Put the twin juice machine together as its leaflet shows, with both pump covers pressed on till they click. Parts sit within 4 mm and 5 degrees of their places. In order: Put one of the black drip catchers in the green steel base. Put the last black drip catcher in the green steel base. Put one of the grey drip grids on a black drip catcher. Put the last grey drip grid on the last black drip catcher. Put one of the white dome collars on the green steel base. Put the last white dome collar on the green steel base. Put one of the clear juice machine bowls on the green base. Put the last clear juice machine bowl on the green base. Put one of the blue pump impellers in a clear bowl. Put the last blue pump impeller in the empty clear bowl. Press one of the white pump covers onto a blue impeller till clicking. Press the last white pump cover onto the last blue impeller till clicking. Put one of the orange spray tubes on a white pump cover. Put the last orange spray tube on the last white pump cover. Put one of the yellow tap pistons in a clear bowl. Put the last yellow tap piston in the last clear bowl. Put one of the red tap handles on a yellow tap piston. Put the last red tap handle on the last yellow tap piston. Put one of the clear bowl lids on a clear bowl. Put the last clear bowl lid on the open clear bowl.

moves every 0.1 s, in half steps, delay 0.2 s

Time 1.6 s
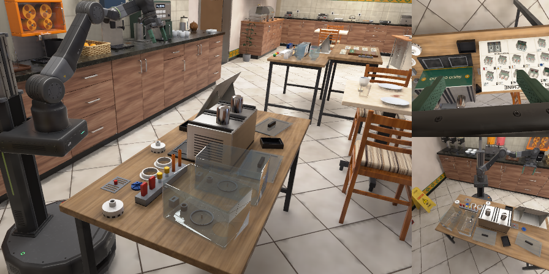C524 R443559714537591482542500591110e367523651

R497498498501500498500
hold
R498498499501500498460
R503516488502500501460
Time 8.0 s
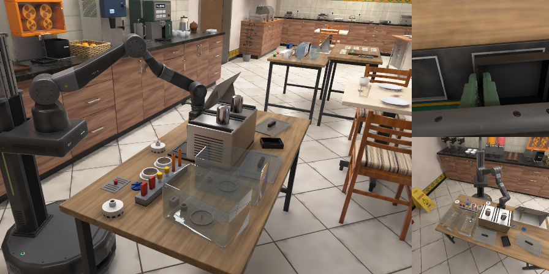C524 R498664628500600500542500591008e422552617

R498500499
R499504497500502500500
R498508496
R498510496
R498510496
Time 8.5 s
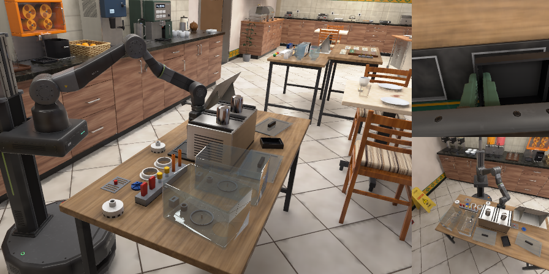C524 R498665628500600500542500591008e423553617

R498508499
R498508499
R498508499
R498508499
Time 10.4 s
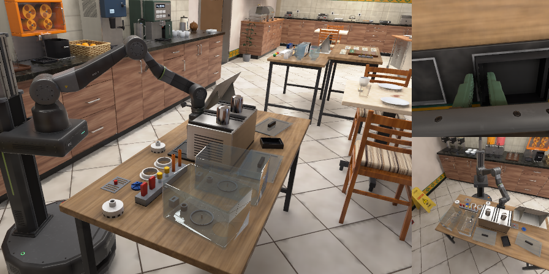C524 R498661627500600500543500590021e422550616

R499364497
R499364497
R498368499
R498376499
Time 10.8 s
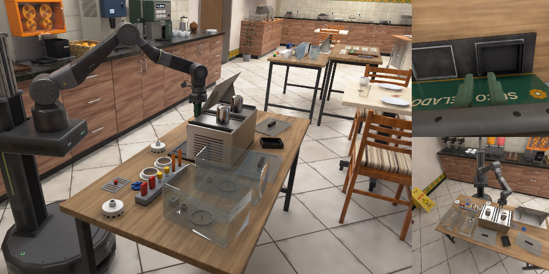C524 R498633627500600500543500590021e414536613

R498402499
R498432499
R498464499
hold
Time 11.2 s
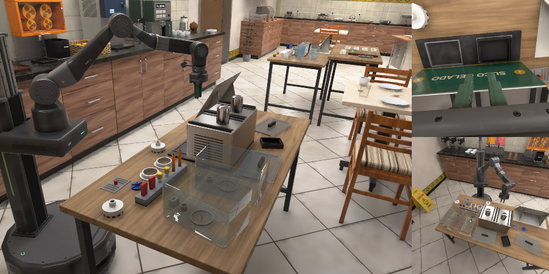C524 R498612627500600500543500590021e409529611

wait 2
R497498498
hold
B502504498
B506510495
B511517492
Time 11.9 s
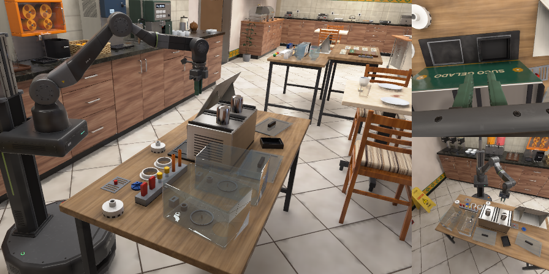C524 R498610627500600500543500590021e409529611

B515524490
B519530486
B523536483
B526542481
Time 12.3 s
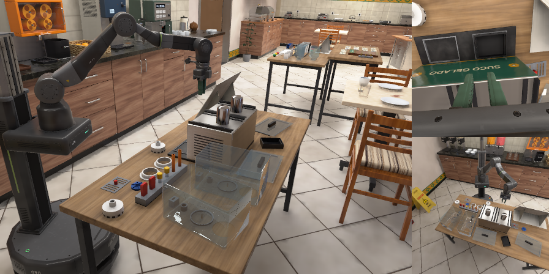C524 R505610630500600500545500589021e418529618

B529547479
B532551476
B535554475
B537557474
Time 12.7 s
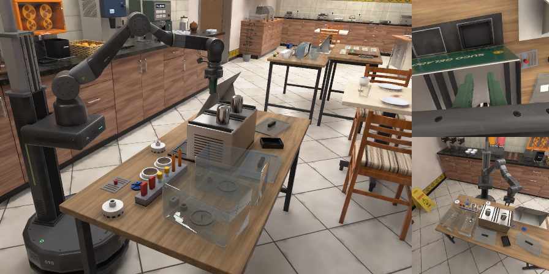C524 R519610635500600500550500587021e429529626

B538558473
B538559472
B538560472
B538560472
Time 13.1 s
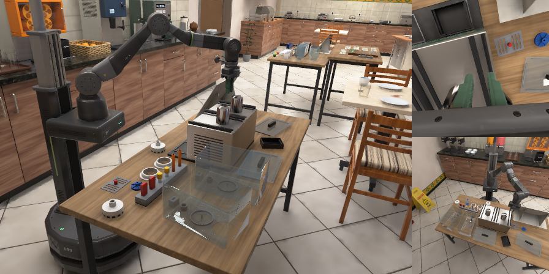C524 R544611642500600500557500582021e456529643

B537558473
B535555474
B533552476
B531549478
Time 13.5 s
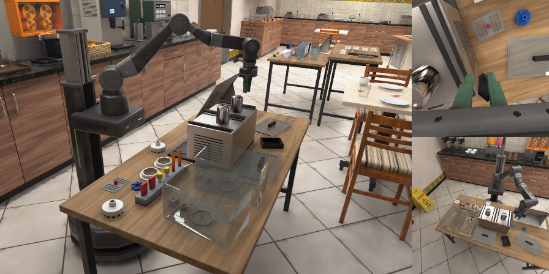C524 R567611647500600500564500577021e479529654

B528544480
B525539482
B521533484
B517527487
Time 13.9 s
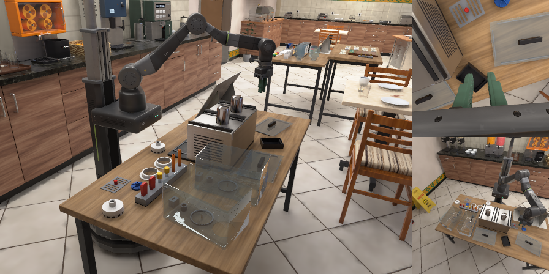C524 R586611649500600500569500573021e498529662

B513521491
B508514494
B504507497
hold
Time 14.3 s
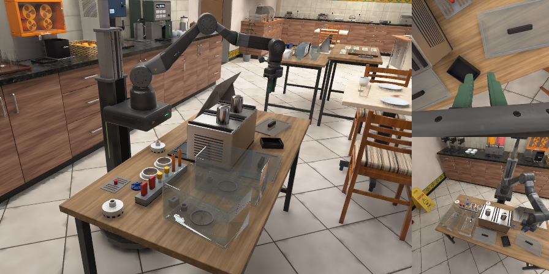C524 R595610650500600500571500570021e506528665

hold
hold
hold
R505526486500512500511
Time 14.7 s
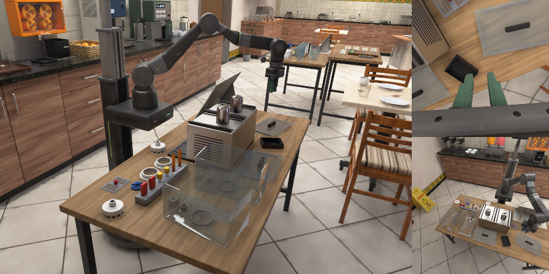C524 R596610650500600500571500570021e508529665

R509556470500524500500
R515582457500532500500
R518590452500538500500
R518598449500540500500
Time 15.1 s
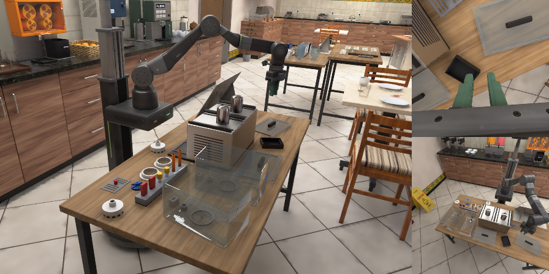C524 R598619646500600500579500561021e512535663

R519598448501540498500
R518598449499540497500
R519596448498540499500
R519594450500540500500
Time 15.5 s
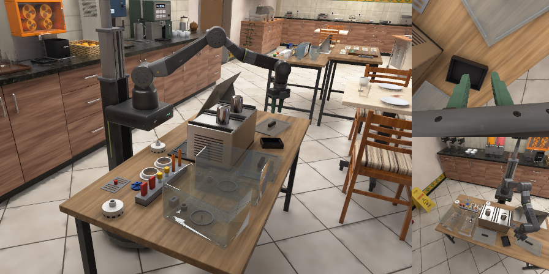C524 R603640635500600501594500535032e521549657

R517588454500538500500
R512570465499530497500
R508548474499520497500
R503522485
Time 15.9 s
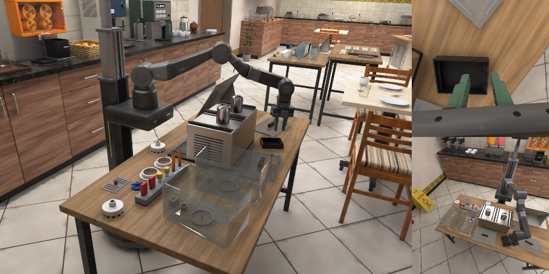C524 R607660625499600500600501507032e527567651

R501506496500502500500
hold
hold
R502514501
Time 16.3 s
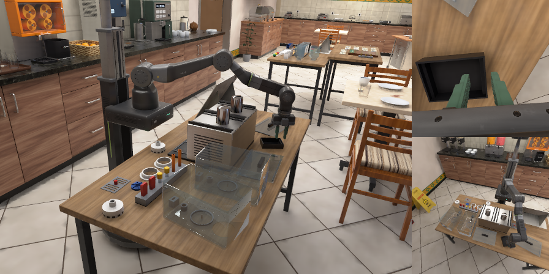C524 R608665622500600500600500500032e527571650

R504530501
R503536499
R501528498
R498514499
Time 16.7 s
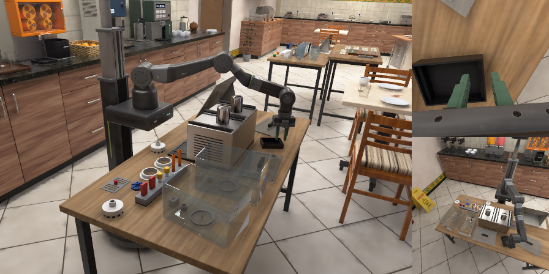C524 R609670622500600500600500500032e529576650

hold
hold
R497498501500500500468
hold
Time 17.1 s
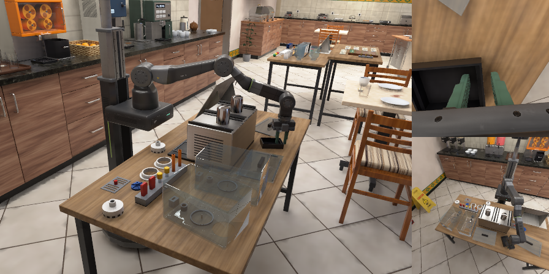C524 R609673622500600500600500500032e529577650

hold
hold
hold
hold
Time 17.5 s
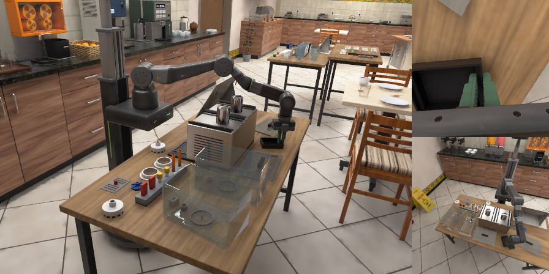C524 R609673622499600500600501500008e529577650

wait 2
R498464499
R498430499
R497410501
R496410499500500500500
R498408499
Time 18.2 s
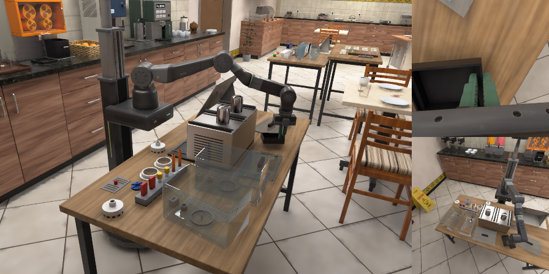C524 R610661622500600500600500500008e527569650

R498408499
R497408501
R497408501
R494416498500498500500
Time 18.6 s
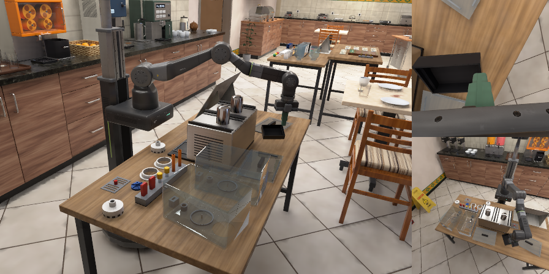C524 R610641622500600500600500500000e524559651

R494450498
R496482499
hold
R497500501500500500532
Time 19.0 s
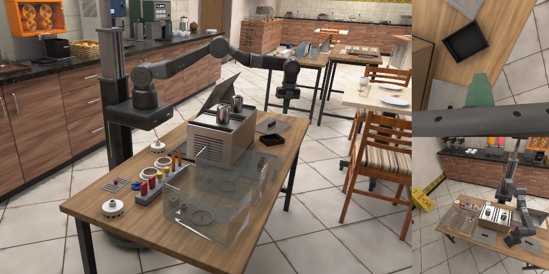C524 R609630622500600500600500501000e522554651

R498522511500492500500
R499552523500482500500
R501580534500472500500
R501594542500468500500
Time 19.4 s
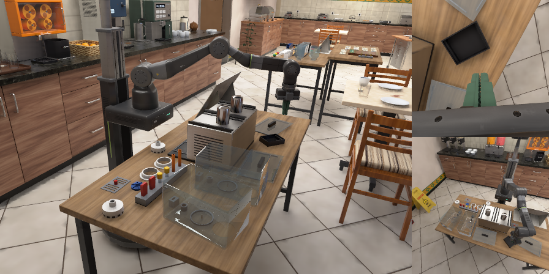C524 R609635624500600500600500508023e523556652

R501600544501466498500
R502596543501466498500
R501578534500472500500
R499558526500480500500
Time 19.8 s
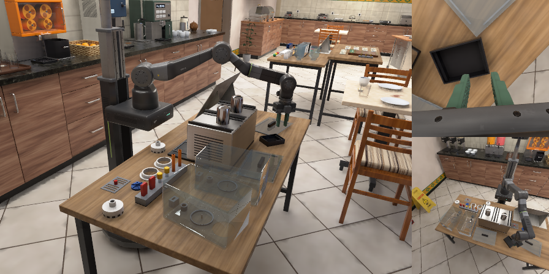C524 R610657634500600501595500532032e526564656

R500530514501488498500
R498508503
hold
hold
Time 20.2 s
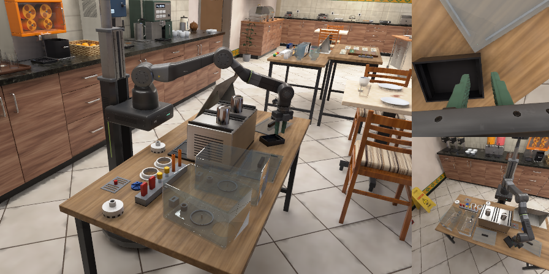C524 R610665637500600501591500542032e528569658

R498516499498502499500
R497532498
R497536498
R499526497500500500500
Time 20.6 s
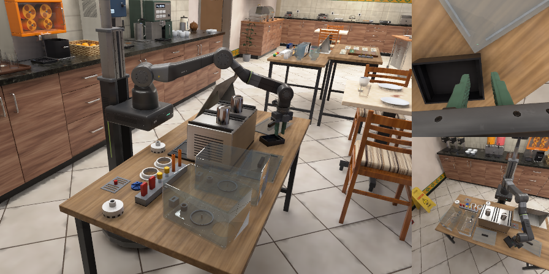C524 R610669637500600500591500541032e528571659

R498514499
hold
hold
R497498501500500500468
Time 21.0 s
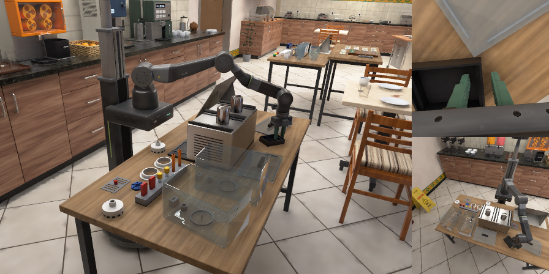C524 R610673637500600500591500541032e529574658

hold
hold
hold
hold
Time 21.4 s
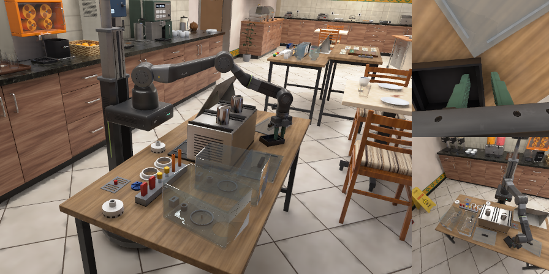C524 R610673637500600500591500541032e529574658

hold
hold
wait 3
R497464498
R497428498
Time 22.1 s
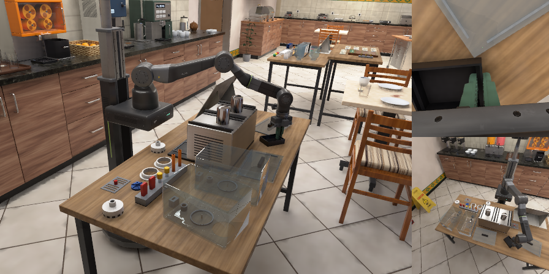C524 R610673637500600500591500541008e529574658

R498408499
R497410501
R497408501
R497406501
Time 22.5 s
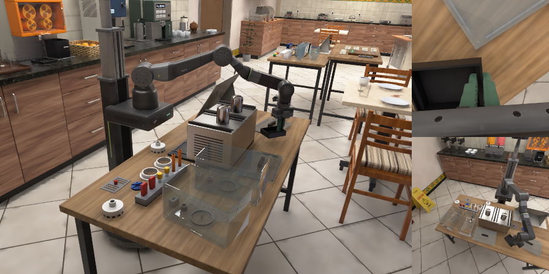C524 R610656637500600500591500541008e526563659

R498406499
R497408498
R492408497
R489408495500498500500
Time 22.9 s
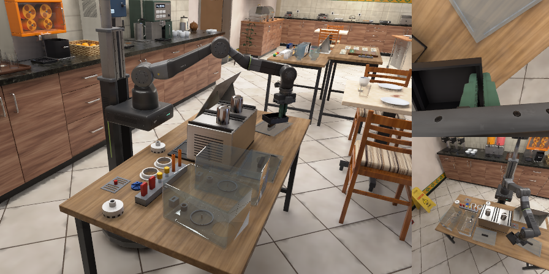C524 R610638637500600500591500541008e524556659

R480410491500496500500
R469414486500492500500
R453412477500488500500
R434410469500486500500
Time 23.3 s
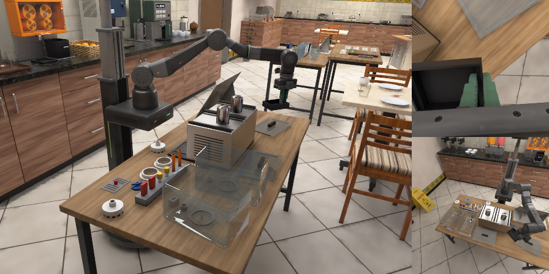C524 R607619636501600500590500543008e519546658

R417416462500482500500
R404426456501478503500
R396436453501476503500
R391444454499476502500
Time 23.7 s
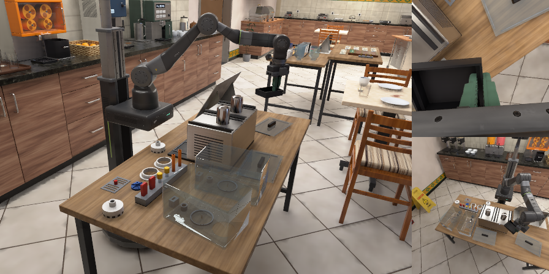C524 R590600627501600500583499556008e502523655

R383458459499476502500
R377472464499476502500
R374488472500478500500
R372504478500482500500
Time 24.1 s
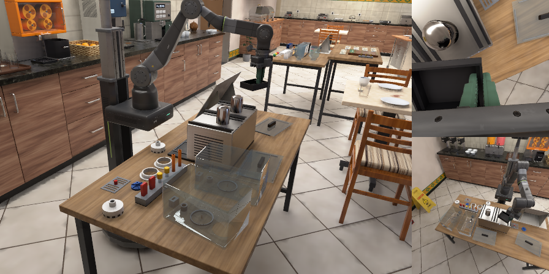C524 R569591619500600500573500568008e488510653

R373518484499484502500
R374524489499484502500
R374528489499484502500
R374528489499484502500
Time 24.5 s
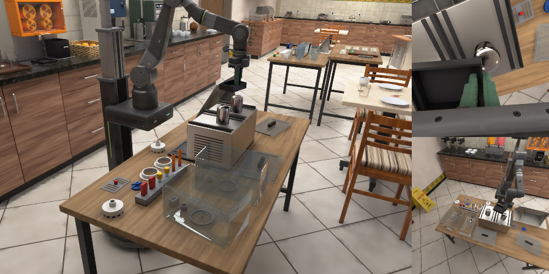C524 R541593615501600500563499578008e467498653

R374528489501484503500
R375530492502484501500
R380542491500486500500
R390556490499486502500
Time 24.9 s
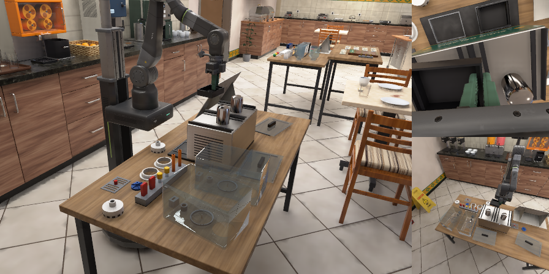C524 R511601612501600501551499586008e447491655

R414570492499488502500
R437580496499492502500
R462590498
R479594498499498502500
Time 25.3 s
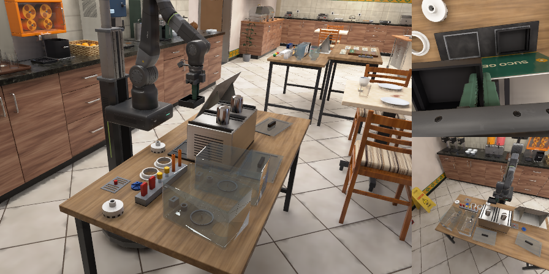C524 R492615610500600501544499590008e444491654

R491596499
R497596501498500499500
R499598502
R499596502
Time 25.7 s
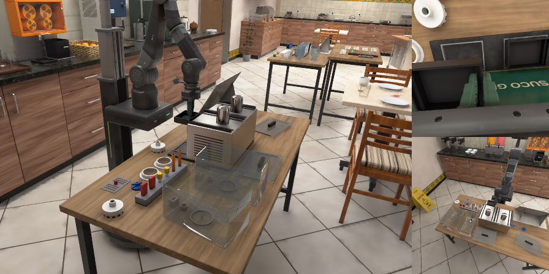C524 R489637610500600500543500590008e461497644

R499594502
R500590500
R500572500
R499548502
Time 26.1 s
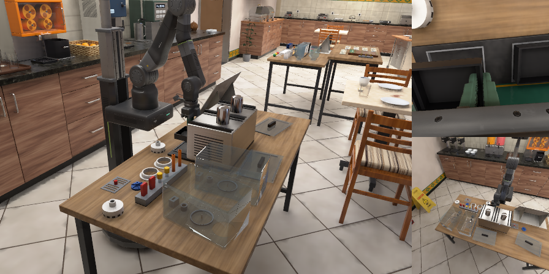C524 R489658610500600500543500590008e481510633

R499522502
hold
hold
R497498501
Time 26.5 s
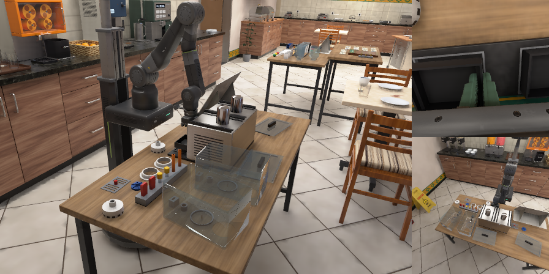C524 R489665610500600500543500590008e487516630

R497504501
R497508501
R500510500500498500500
R500510500
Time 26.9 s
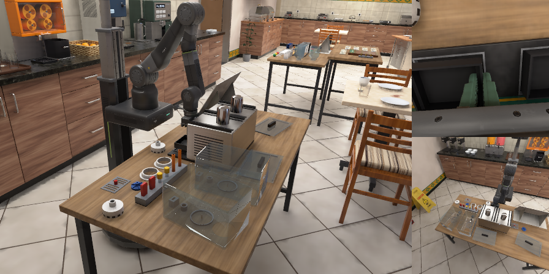C524 R489666610500600500543500590008e487516629

R497510501
R497508501
R499508502
R499510502
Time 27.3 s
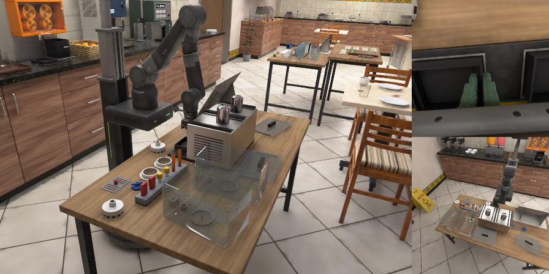C524 R489668610500600500542500591008e489519628

R497510501
hold
hold
R500498500
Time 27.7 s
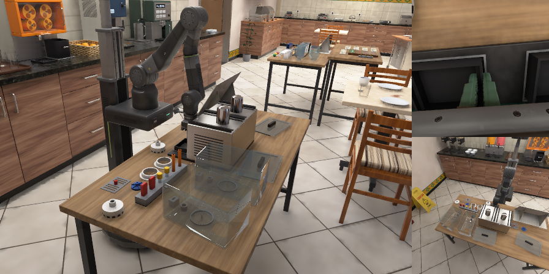C524 R489670610500600500542500591008e491520628

hold
hold
hold
hold
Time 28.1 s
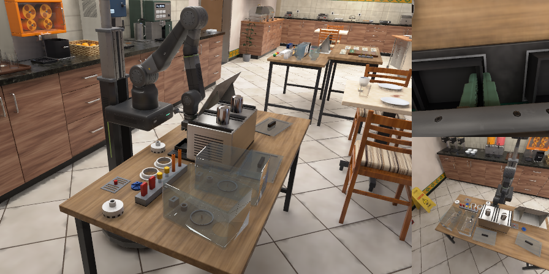C524 R489670609500600500542500591008e491520627

hold
R498500503500500500513
hold
hold
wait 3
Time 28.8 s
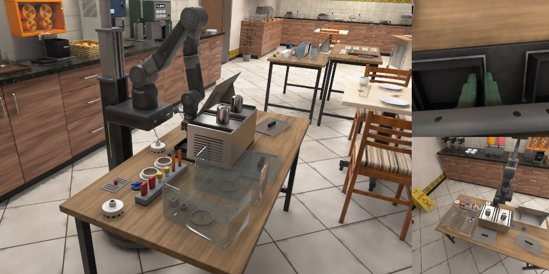C524 R489670610500600500542500591021e491520628

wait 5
R499500502
hold
hold
hold
R499462502
R499422502
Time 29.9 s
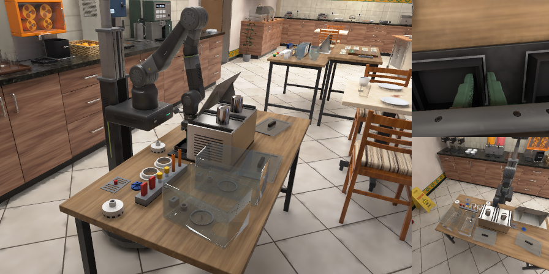C524 R489670610500600500542500591021e491520628

R497394501
R500382500500498500517
R507376507500490500500
R517376514500480500500
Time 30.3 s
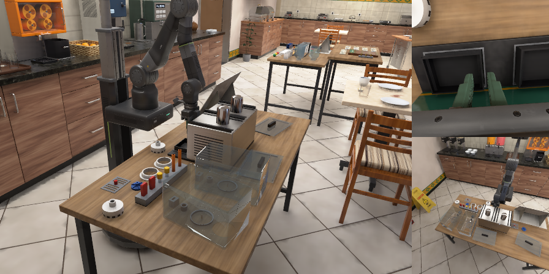C524 R489649610500600500542500591021e472504638

R531382526501462498500
R544390538499446497500
R559400548499428497500
R570410557501414496500
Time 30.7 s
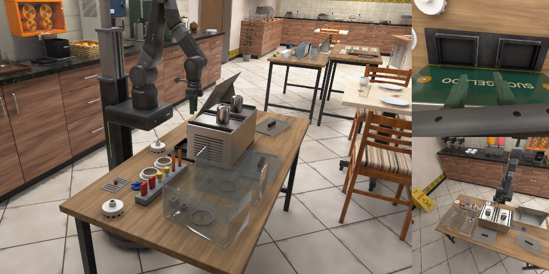C524 R495624615502600500517500599038e451492653

R576422562502406494500
R580434564503404495500
R580452567505402496500
R580472567506402495500
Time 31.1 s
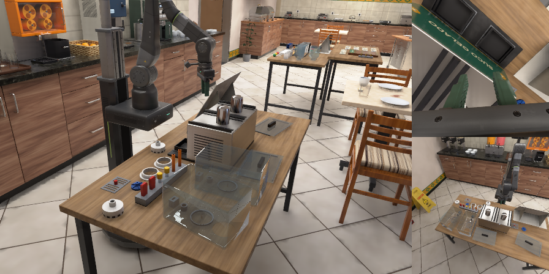C524 R511606628505600502452500588038e443490660

R577498567506402495500
R577520567507402497500
R577546567507402497500
R576566566507402497500
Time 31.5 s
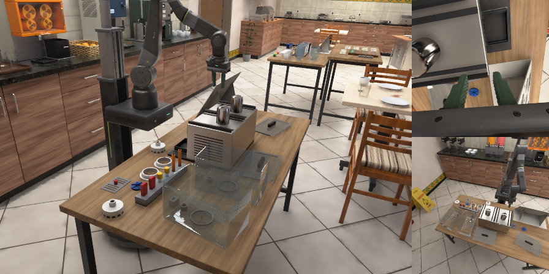C524 R525604641504600509409500541038e450492661

R571578563507406500500
R567586558507412500500
R559598552507422500500
R550608544504434501500
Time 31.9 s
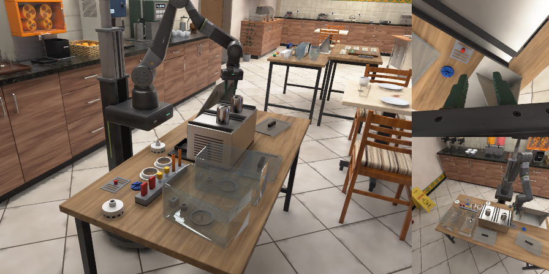C524 R543620656494599513407499464038e477502664

R536616532503450499500
R523622520503466499500
R509622511501482498500
R502618504
